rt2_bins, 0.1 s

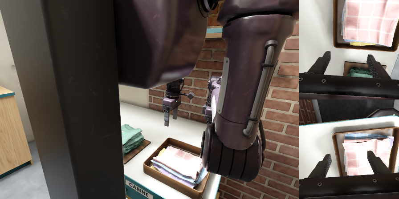R 406 -98 192, 0 0 -100, -100 -1 0, 79. L 403 94 191, 0 1 -100, -100 -2 0, 80. Base. Camera -225 -207 530, 78 54 -32, 57 -82 1

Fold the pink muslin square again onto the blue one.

0 118 130 123 129 128 128 112 118 127 123 128 128 128 107 128 128 128
